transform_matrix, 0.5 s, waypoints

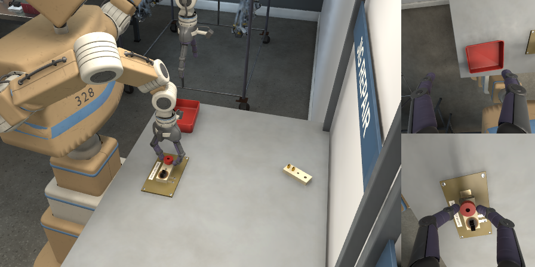R 356 -54 860, -1 0 -100, 98 -20 0, 31, tips 0 -24 146, 0 23 146. L 313 266 1017, 0 0 -100, 0 -100 0, 126, tips 0 75 146, 0 -74 147. Base. Camera 724 -867 1699, -24 73 -64, 95 31 0
right matrix: 0.199 0.980 -0.006 0.356 0.980 -0.199 -0.004 -0.054 -0.005 -0.005 -1.000 0.860; gripper: 0.031; thumb: 0.000 -0.024 0.146; index: 0.000 0.023 0.146
left matrix: 1.000 0.001 -0.002 0.313 0.001 -1.000 -0.002 0.266 -0.002 0.002 -1.000 1.017; gripper: 0.126; thumb: 0.000 0.075 0.146; index: 0.000 -0.074 0.147
base: 0.000 0.000 0.000

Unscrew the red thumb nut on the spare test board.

right matrix: 0.613 0.790 0.000 0.356 0.790 -0.613 -0.002 -0.054 -0.002 0.001 -1.000 0.860; gripper: 0.035; thumb: 0.000 -0.026 0.146; index: 0.000 0.025 0.146
left matrix: 1.000 0.001 -0.001 0.312 0.001 -1.000 -0.002 0.266 -0.001 0.002 -1.000 1.018
